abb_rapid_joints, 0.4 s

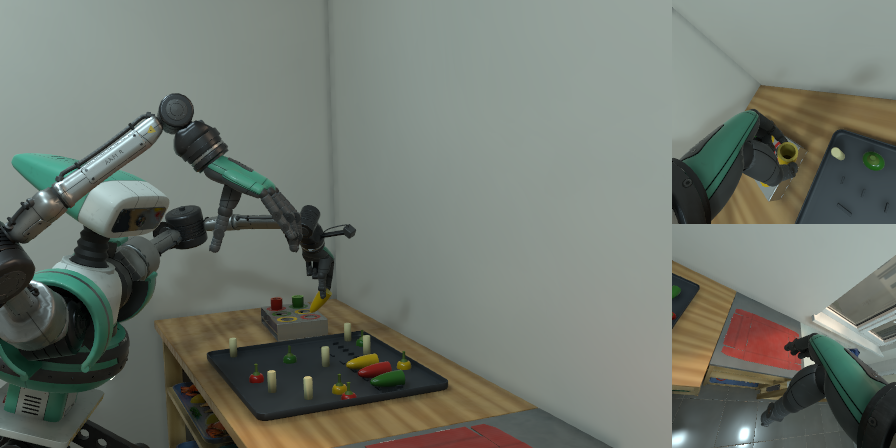R joints 23 120 33 91 115 -88 17, 458 -382 392, 0 0 -100, 100 0 0, 96, tips 15 -12 123, 21 106 124, 4 106 125, -13 107 122, -28 104 102. L joints 142 64 -120 93 68 -98 97, 570 460 129, -1 0 -100, -25 -97 0, 18, tips 15 -22 125, 15 -67 125, 7 -43 72, -10 -40 64, -21 -39 58. Torso joints 129. Base. Camera 551 -1578 579, 3 99 -13, 100 -3 -3
T_ROB_R: MoveAbsJ [22.8,119.6,33.0,91.4,115.2,-88.2,17.0], vmax, fine, tool0;
T_ROB_R: g_MoveTo 96.0;
T_ROB_R: Set_thumb [14.9,-12.0,123.1];
T_ROB_R: Set_index [21.1,105.6,124.2];
T_ROB_R: Set_middle [4.0,106.3,125.3];
T_ROB_R: Set_ring [-12.5,106.7,121.6];
T_ROB_R: Set_little [-28.2,104.4,102.2];
T_ROB_L: MoveAbsJ [142.1,64.4,-120.0,92.7,68.2,-97.9,96.6], vmax, fine, tool0;
T_ROB_L: g_MoveTo 17.8;
T_ROB_L: Set_thumb [14.9,-22.2,124.7];
T_ROB_L: Set_index [15.1,-66.6,125.3];
T_ROB_L: Set_middle [6.5,-43.5,72.5];
T_ROB_L: Set_ring [-9.7,-40.1,64.1];
T_ROB_L: Set_little [-21.0,-38.7,58.4];
Set_torso [128.8];
Set_base [0.0,0.0,0.0];

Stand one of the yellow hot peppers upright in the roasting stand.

T_ROB_L: MoveAbsJ [146.3,80.8,-117.6,95.6,62.6,-88.4,68.4], vmax, fine, tool0;
T_ROB_L: g_MoveTo 14.4;
T_ROB_L: Set_thumb [14.9,-24.7,124.4];
T_ROB_L: Set_index [15.3,-65.0,125.3];
T_ROB_L: Set_middle [6.5,-43.5,72.4];
T_ROB_L: Set_ring [-9.8,-40.1,63.8];
T_ROB_L: Set_little [-20.7,-38.8,58.4];
